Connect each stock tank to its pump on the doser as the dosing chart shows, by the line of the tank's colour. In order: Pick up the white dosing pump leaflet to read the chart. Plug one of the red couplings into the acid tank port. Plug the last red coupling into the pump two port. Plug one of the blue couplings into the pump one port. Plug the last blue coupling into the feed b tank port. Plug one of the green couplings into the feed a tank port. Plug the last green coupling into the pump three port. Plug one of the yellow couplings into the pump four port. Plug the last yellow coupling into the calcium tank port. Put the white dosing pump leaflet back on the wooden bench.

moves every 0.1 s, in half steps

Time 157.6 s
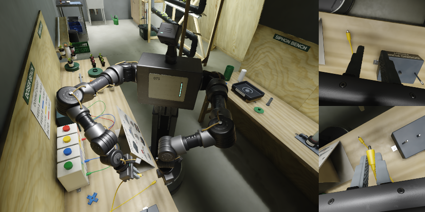C542 R484705348548588506513500401013e411617385 L519724352505600502536500407029e570628357

R442412482501528508500 L421556559496462507500
R446418483501526508500 L436562548496468507500
R458434485500522506500 L455570535496478505500
R468448489500516506500 L469572521497484503500
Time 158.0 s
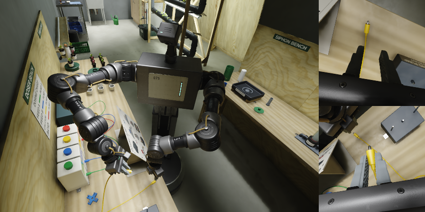C542 R473689345543590498495500400013e404606392 L506736362500600500556500417029e560639360

R480468493500510503500 L485570511
R488482495 L495560503
R496494499500502500500 L500540500
L500522500
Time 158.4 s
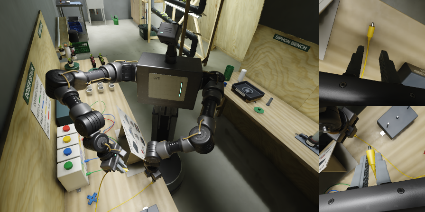C542 R471684344542591496491500400013e402604394 L504748363500600500559500419029e556648363

L500510500
hold
hold
hold
L503506503
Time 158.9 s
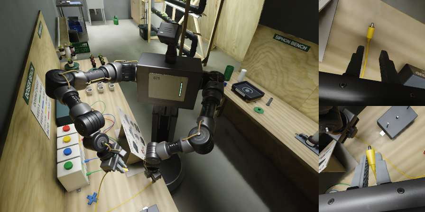C542 R471684344542591496491500400013e402604394 L504749363500600500559500419029e556649363

R500498500 L505516507
L508532512
L508546515502500501500
L508556515
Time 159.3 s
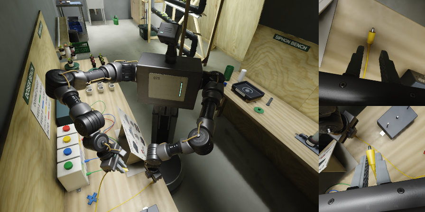C542 R470684344542591496491500400013e402604394 L505755365500600500559500419029e557653364

L507562511
L504556508
L503544503
L500528503
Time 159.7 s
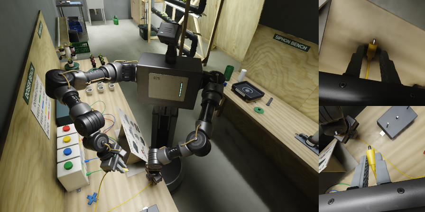C542 R470684344542591496491500400013e402604394 L506765367500600500559501419029e556661367

L500516500
hold
hold
L500500500
L500500500500498500471
